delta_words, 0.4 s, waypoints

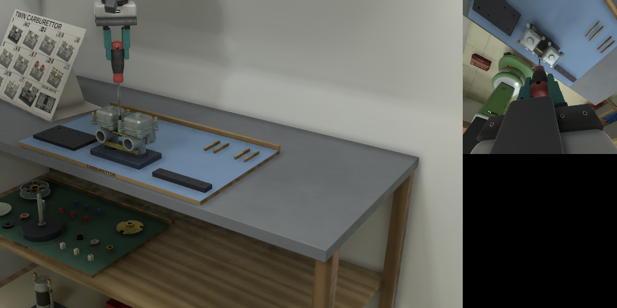R -268 406 1552, 0 100 0, 97 0 25, 31. Base. Camera 705, 1 39 92, 100 -2 0

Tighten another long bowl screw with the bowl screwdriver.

R down 2 cw 30 close 10 B500500500
